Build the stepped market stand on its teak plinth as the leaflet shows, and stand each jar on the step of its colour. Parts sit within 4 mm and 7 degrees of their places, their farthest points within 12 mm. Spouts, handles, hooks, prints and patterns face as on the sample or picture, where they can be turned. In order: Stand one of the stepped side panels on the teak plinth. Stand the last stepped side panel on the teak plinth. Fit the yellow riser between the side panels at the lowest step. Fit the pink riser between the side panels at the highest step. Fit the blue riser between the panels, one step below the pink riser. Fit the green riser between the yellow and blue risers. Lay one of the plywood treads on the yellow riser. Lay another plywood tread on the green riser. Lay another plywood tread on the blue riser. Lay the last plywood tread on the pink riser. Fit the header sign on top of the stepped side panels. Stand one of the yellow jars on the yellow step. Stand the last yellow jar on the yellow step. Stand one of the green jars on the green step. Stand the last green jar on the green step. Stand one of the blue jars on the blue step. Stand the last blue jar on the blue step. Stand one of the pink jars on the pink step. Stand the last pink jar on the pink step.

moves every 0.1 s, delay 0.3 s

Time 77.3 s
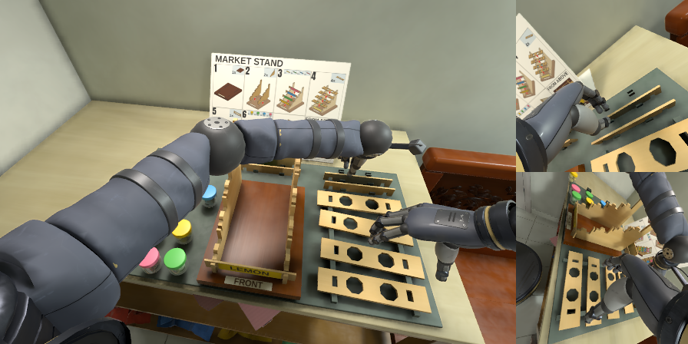C547 R569609307500600500420500560096t515488623i521606624m504606625r487607622l472604602e637555232 L566627381501600502485503401013t515467624i523439625m506439625r490460566l479461559e484567334 E522546

L500508499499500501500
L499511499
L499511500
L500509501
L500507500
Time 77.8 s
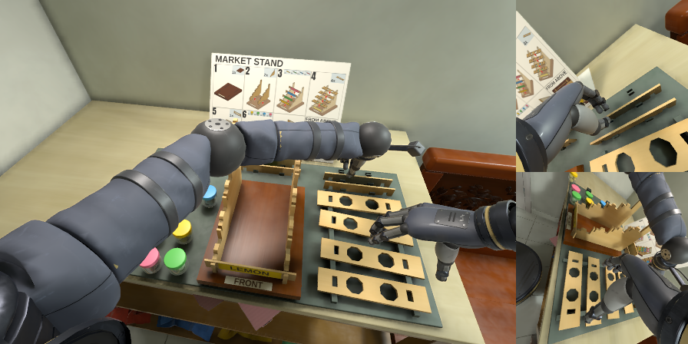C547 R569609308500600500420500560096t515488623i521606624m504606625r487607622l472604602e637555232 L566630381500600502485502401013t515467624i523439625m506439625r490460566l479461559e485569333 E522546

hold
hold
hold
L500500500t500496500i500504500m500504500
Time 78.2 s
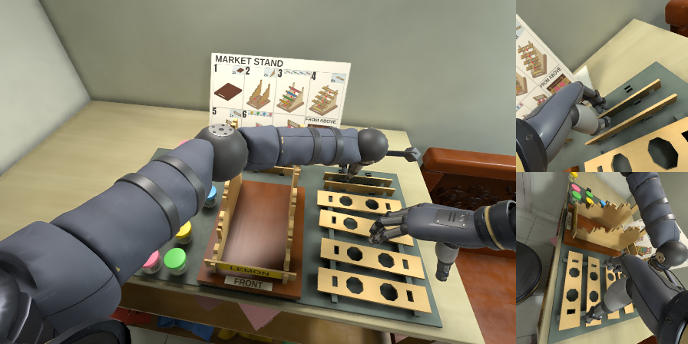C547 R569609308500600500420500560096t515488623i521606624m504606625r487607622l472604602e637555232 L566633381500600502485502401013t515467624i523439625m506439625r490460566l479461559e485570333 E522546

L500501501
Lt500496500i500505500m500504500
Lt500496500i500505500m500504500
Lt500496500i500505500m500504500
Lt500496500i500505500m500504500
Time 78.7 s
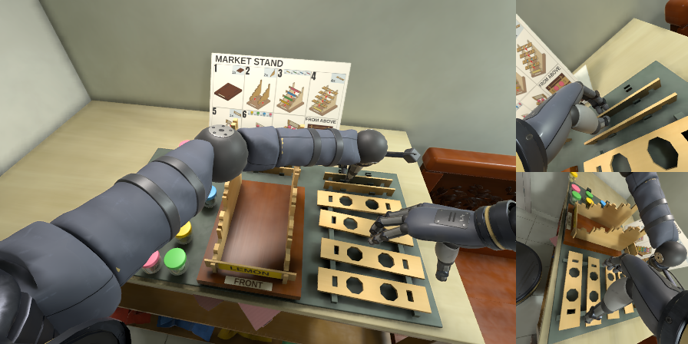C547 R568609308500600500420500560096t515488623i521606624m504606625r487607622l472604602e637555232 L566634381500600502485502401006t515463624i523443625m506443625r490460566l479461559e485570333 E522546

Lt500499500i500501500m501500500
Lt501493497i499503498m500502498r500500499
L500499500t502487495i499505497m500504497r500500497l500500497
L500492499t502485494i498507497m499506497
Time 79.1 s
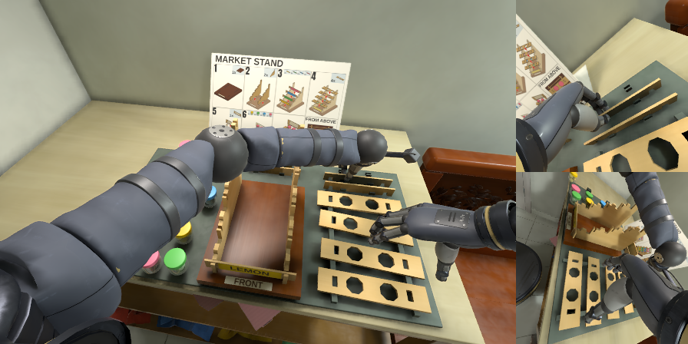C547 R569609308500600500420500560096t515488623i521606624m504606625r487607622l472604602e637555232 L566634381500600502485502401001t515462625i524446626m506446626r490460566l479461559e485570333 E522546

L499482499r500500497
L494470496500497499500t501487495r500500497l501499498
L489462493499492499500t501488496i499508497l501499498
L484457490497484499500r500500497l500499498
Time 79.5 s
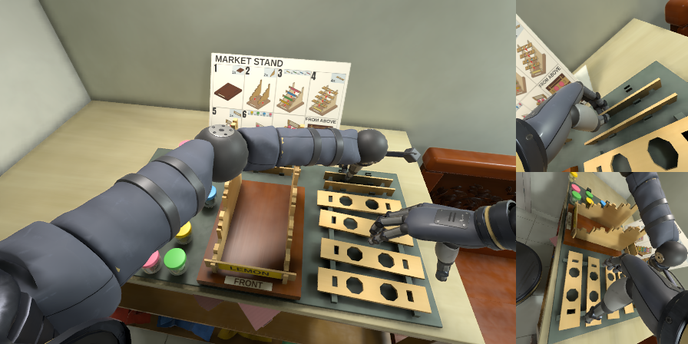C547 R568609307500600500420500560096t515488623i521606624m504606625r487607622l472604602e637555232 L566632381500600502485502401000t515460624i523446625m506446625r491460563l479461557e484569334 E522546

L481456487496477499500
L480458486496472499500r500500497l500500498
L480461486496469498500
L481464485497468498500t502487495r499499498l500499498
